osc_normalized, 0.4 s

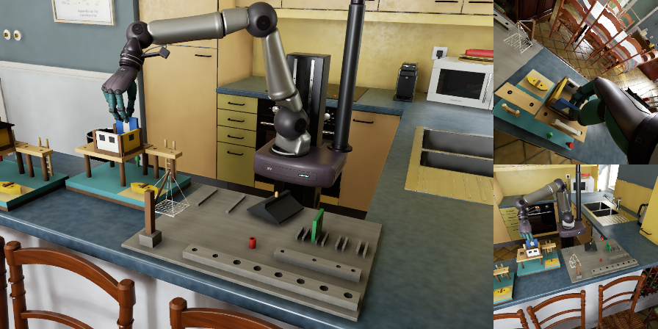R 461 -356 205, -6 1 -100, 100 -1 -6, 4, tips 15 38 124, 24 57 125, 6 57 125, -10 43 56, -22 42 51. Base. Camera 1315 393 496, -85 -37 -36, -41 91 3

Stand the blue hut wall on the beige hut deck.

[0.000, -0.001, -0.059, 0.000, 0.000, 0.000, 1.00, 0.000, 0.000, 0.000, 0.000, 0.000, 0.000, 0.000, 0.000, 0.000, 0.000, 0.000, 0.000, 0.000, 0.000, 0.000, 0.000, 0.000, 0.000]
